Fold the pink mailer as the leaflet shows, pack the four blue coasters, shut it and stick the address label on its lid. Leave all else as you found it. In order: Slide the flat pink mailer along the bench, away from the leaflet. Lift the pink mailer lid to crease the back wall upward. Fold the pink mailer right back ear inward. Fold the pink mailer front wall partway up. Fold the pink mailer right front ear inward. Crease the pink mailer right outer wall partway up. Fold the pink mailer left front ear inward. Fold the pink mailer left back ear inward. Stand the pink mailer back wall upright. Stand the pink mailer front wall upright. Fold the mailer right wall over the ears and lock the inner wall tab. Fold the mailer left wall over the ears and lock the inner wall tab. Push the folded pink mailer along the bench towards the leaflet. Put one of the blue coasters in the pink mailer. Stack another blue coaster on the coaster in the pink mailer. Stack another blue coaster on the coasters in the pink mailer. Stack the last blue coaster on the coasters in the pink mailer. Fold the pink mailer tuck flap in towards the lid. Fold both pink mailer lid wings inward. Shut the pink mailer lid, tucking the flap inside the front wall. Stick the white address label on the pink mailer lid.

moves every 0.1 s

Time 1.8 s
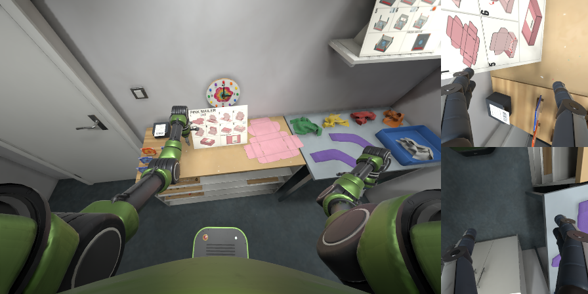C556 R672696314500600500502500600126t500425646i512574647m488574647e604634279 L448694406501588548498548412126t500575645i512426647m488426647e446631308

R499499499t500501500i500499500m500499500 L499499499t500499500i500501500m500501500
R494503504502502500500t500509500i500491500m500491500 L500500498500497498500t500491500i500509500m500509500
R486509512506504500500t500512500i500488500m500488500 L501501496499491495500t500488500i500512500m500512500
R475517523510508501500t500511500i500489500m500489500 L503502494499486492500t500489500i500511500m500511500
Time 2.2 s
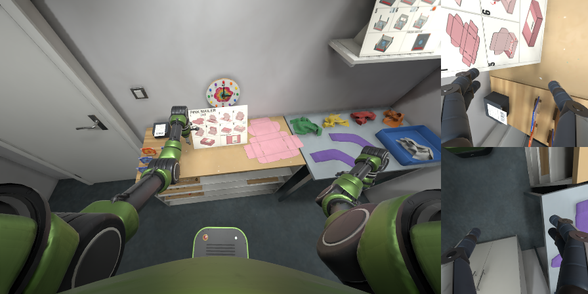C556 R670698316500600503504497600111t500435646i512564647m488564647e603634279 L449694406501588547504547412112t500566646i512436647m488436647e446631308

R465523532514511501500t500510499i500490499m500490499 L503503494499483491500t500489500i500511500m500511500
R458526539516514502500t500511500i500489500m500489500 L504504493499483490500t500489500i500511500m500511500
R454527542517515502500t500511500i500489500m500489500 L504504493499483490500t500489500i500511500m500511500
R452524542516516503500t500512500i500488500m500488500 L504504493498483489500t500489500i500511500m500511500
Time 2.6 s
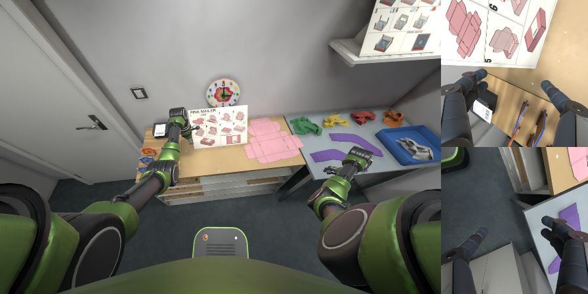C556 R657707330500598521520480596087t500447646i512551647m488551647e597639278 L451696404501589546527544414087t500553646i512448647m488448647e445633306

R450522542515517504500t500511500i500489500m500489500 L504503494498482489500t500489500i500511500m500511500
R448518541514518505500t500511500i500489500m500489500 L504503494498482489500t500489500i500511500m500511500
R447515541513518505500t500511500i500488500m500488500 L504504493499482490500t500489500i500511500m500511500
R445511540511518506500t500512500i500488500m500488500 L504504493499482490500t500489500i500512500m500512500
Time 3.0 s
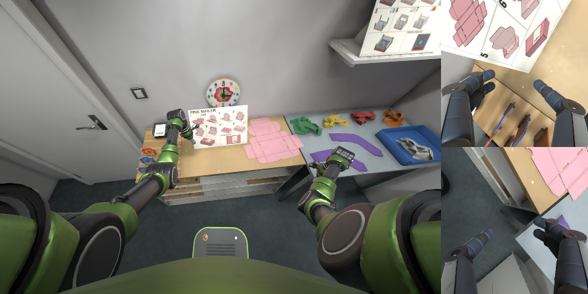C556 R640713344501594535540467586060t500461646i512538647m488538647e589643277 L452697402502589545549538422061t500540646i512461647m488461647e444634305

R444508540510518507500t500501500i500499500m500499500 L504504493499482490500t500499500i500501500m500501500
R443504539508518508500t500508498i500494499m500494499 L504503493499482489500t500492498i500506499m500506499
R441502538507518508500t500504500i500496500m500496500 L504504493499482489500t500495500i500504500m500504500
R441499537505518509500t500509499i500493499m500493499 L504504493499482489500t500492499i500506499m500506499
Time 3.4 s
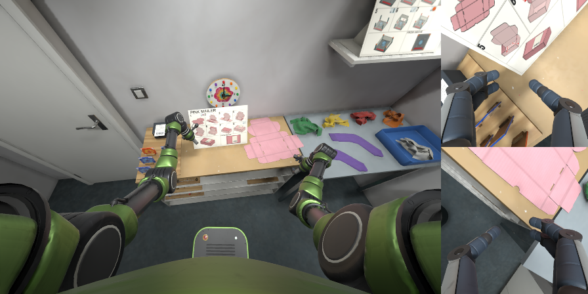C556 R622715358502590543560464572046t500468645i512532647m488532647e582646277 L454699400504590544568530433048t500532645i512467647m488467647e443637301

R440497535504518510500t500516496i500487497m500487497 L504503494499483490500t500485497i500513498m500513498
R440494535503518511500t500504499i500496499m500496499 L504503493498483490500t500496499i500503499m500503499
R439492534502518512500t500496501i500502501m500502501 L504503494499483490500t500503501i500499501m500499501
R439490533501518512500i500506502m500506502 L504504494499482489500
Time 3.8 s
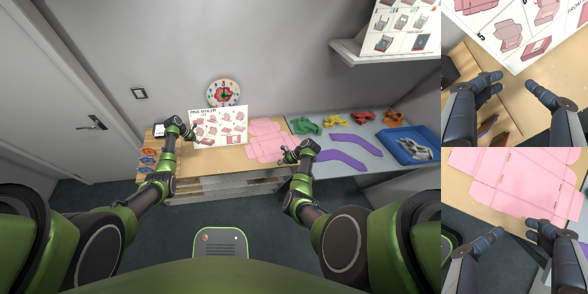C556 R602714370501589545577471557037t500473644i512527646m488527646e576647279 L456700398505590543583520448039t500528645i512472646m488472646e443640297

R439489531500517513500 L504504493499482489500i500497501m500497501
R439488530499516513500 L504504493499482489500
R439488530499516513500 L504504493499482490500
R439488530498515514500 L504503494499482490500
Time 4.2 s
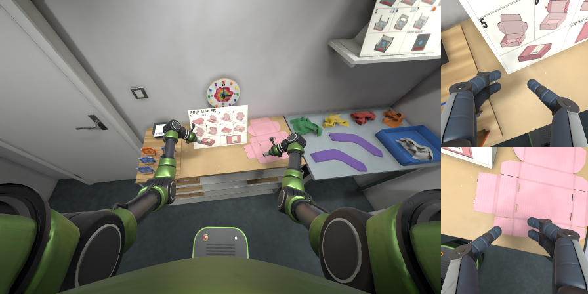C556 R581710381496590544590484541043t500470645i512530647m488530647e571646282 L457702396507590543594508467044t500531646i512470647m488470647e442643292

R439488530498515514500 L505503494499482490500
R438488530497514514500 L505503494499482490500
R438489529497514514500 L505504493498482489500
R438490529497513515500 L504504493499483489500
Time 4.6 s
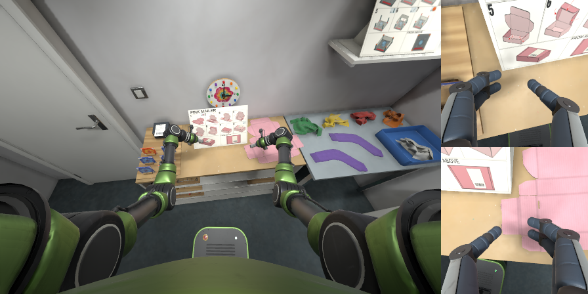C556 R563707390490590542596498527043t500470645i512530647m488530647e566644287 L459703395508590543599498485044t500531646i512470647m488470647e443646287

R439492528496513515500 L504504493499483490500
R444493526497511513500 L504503493499483490500
R454495521497509511500 L505503493499483491500
R469497514 L504502495499487493500
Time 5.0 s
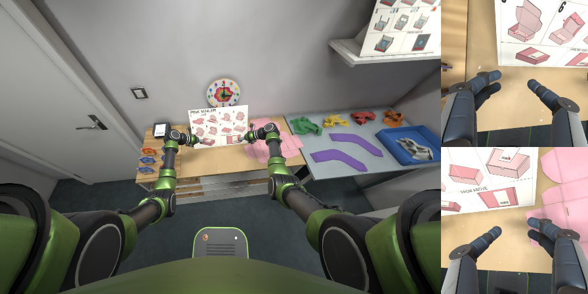C557 R543705400482590540598515512043t500469645i512530647m488530647e562640294 L461704393510590543599485507044t500531646i512470647m488470647e443648282

R484498507499503504500
R494499501500501502500 L501500498500497498500
R499499499
hold
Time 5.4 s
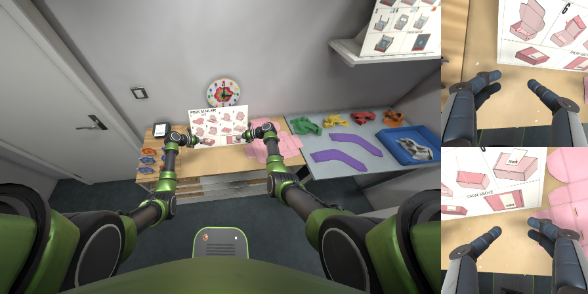C556 R540705401480590540598517511043t500469645i512530647m488530647e561639296 L461705392511589543598483512044t500531646i512470647m488470647e443649280

L500499499
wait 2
R500498498 L500498499
L500498498
hold
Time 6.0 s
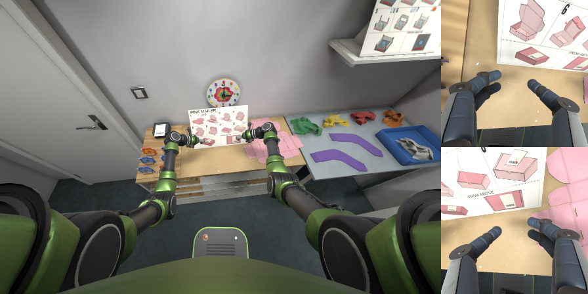C557 R540705401480589540598517511043t500469645i512530647m488530647e561639296 L461705392511589544598483511044t500531646i512470647m488470647e443649280

hold
hold
hold
B501498500
B502492501
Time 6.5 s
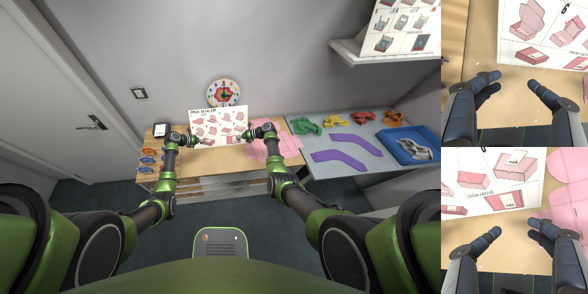C556 R540705401480589540598517511043t500469645i512530647m488530647e561639296 L461705392511589544598482511044t500531646i512470647m488470647e444649280

B504484503
B506475504
B509467505
B511459506
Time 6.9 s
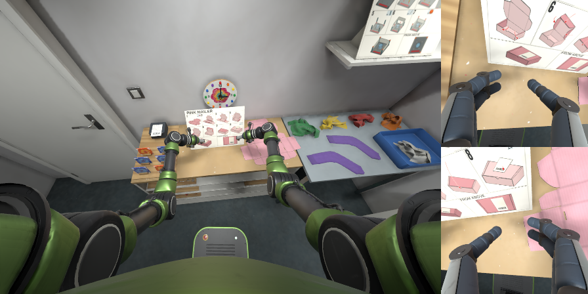C556 R541704401480590540598517511043t500469645i512530647m488530647e561639296 L462705393511589544598482511044t500531646i512470647m488470647e443649280

B512452507
B514446508
B515442509
B517438510
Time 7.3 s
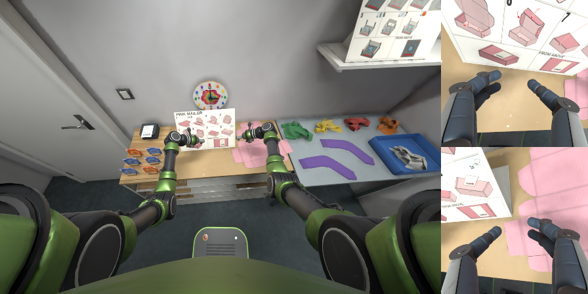C556 R540705401480589540598517511043t500469645i512530647m488530647e558639295 L461705392511589544598483511044t500531646i512470647m488470647e441649279

B517434510
B519430511
B519428511
B519428511
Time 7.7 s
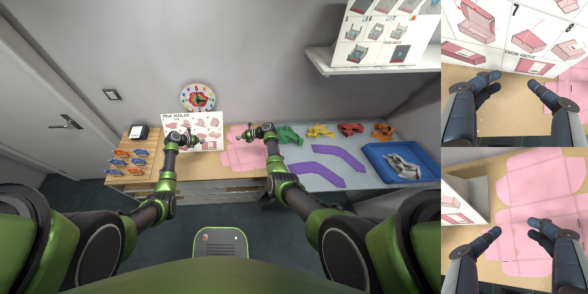C556 R540705401480589540598517511043t500469645i512530647m488530647e558639295 L461705392511589544598483511044t500531646i512470647m488470647e440649279

B519428511
B519430511
B518432510
B517435510
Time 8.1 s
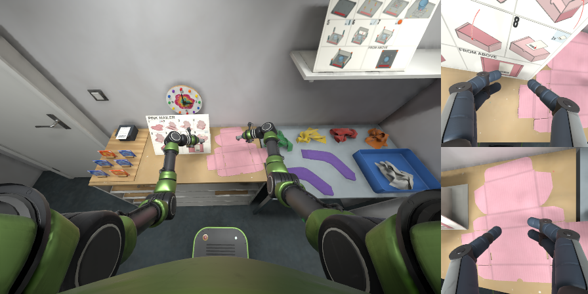C557 R540705401480589540598517511043t500469645i512530647m488530647e557639295 L461705392511589544598483511044t500531646i512470647m488470647e439649279

B516439509
B514445509
B513451507
B511457507
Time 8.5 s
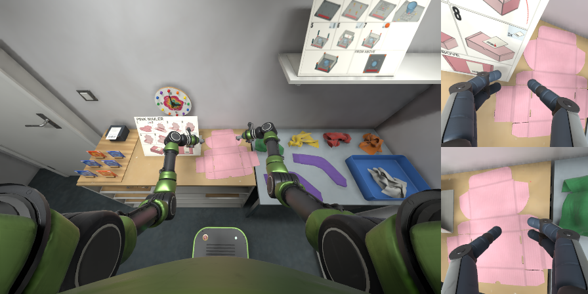C557 R540705401479589540598518511043t500469645i512530647m488530647e558639295 L460704392511589544598483511044t500531646i512470647m488470647e440649279

B510464505
B507472505
B505480503
B503488502
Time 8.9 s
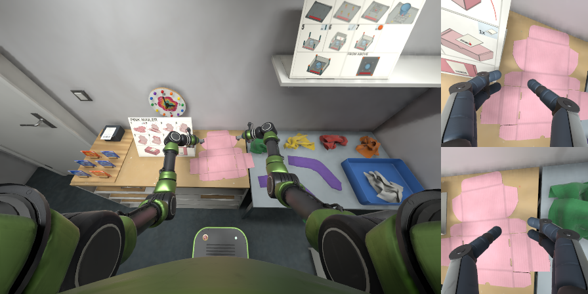C557 R539705401479589540598518511043t500469645i512530647m488530647e559639295 L460705392511589543598483511044t500531646i512470647m488470647e441649279

hold
hold
hold
hold
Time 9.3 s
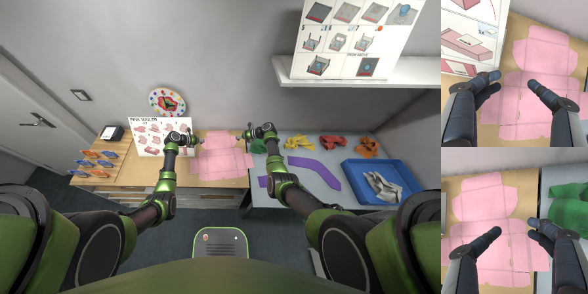C556 R540705401480589540598517511043t500469645i512530647m488530647e562639296 L461705392511589544598483511044t500531646i512470647m488470647e444649280

hold
hold
hold
hold
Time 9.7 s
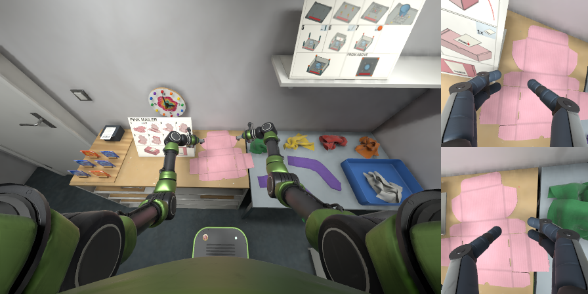C557 R540705401480589540598517511043t500469645i512530647m488530647e561639296 L461705392511589543598483511044t500531646i512470647m488470647e443649279

hold
hold
R500500499 L500500499
R500506499e500505503 L500506499e500506503
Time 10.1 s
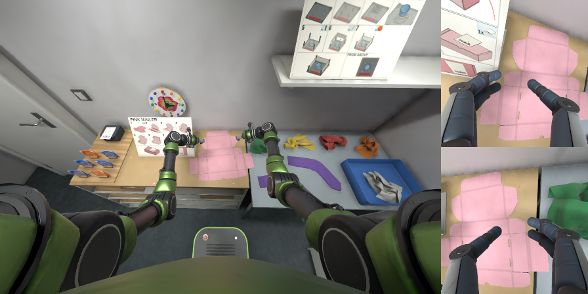C556 R540705401480589540598517511043t500469645i512530647m488530647e561639296 L461705392511589544598483511044t500531646i512470647m488470647e443649280

R500514499e500513503 L500514499e500514503
R500524499e500521503 L500524499e500522502
R500530499e500524504 L500531499e500525503
R500531499e500525504 L500531499e500526503
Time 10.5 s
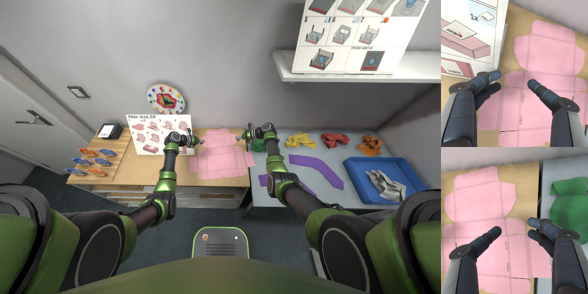C556 R540706401480589540598517511043t500469645i512530647m488530647e561638297 L461706392511589543598483511044t500531646i512470647m488470647e443648280

R500528499e500525503 L500529499e500526503
R500526499e500525503 L500526499e500526502
R500525499e500525502 L500526499e500526502
R500522498e500526501 L500522499e500526502
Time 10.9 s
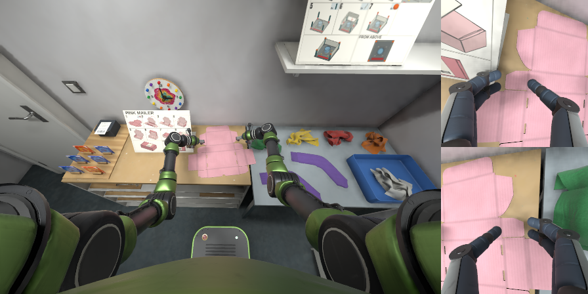C556 R540706401480589540598517511043t500469645i512530647m488530647e561638297 L461706392511589544598483511043t500531646i512471646m488470647e443648280

R500515499e500523500 L500515499e500522502
hold
hold
Li500497501
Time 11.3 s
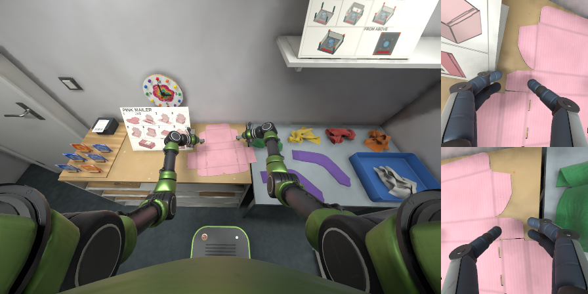C557 R540704401480589540598517511043t500469645i512530647m488530647e561639296 L461704392511589544598483512043t500531646i512471646m488470647e443649280

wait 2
Li500498500
R500502498 L501501498i500500499
R499510497501503497500 L505508496502500503500
R497519496501505495500 L509516494503500505500i500501500
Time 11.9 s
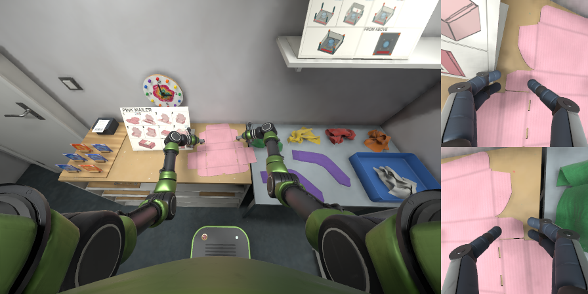C557 R540705401480589540598517510043t500469645i512530647m488530647e561639296 L461705392510589544598483511044t500531646i512470646m488470647e443649279

R496526494501505495500 L510522493504501506500
R496527493 L509522493503501505500
R496523491500500501500 L506521494
R496516489500497503500 L505519493501500502500
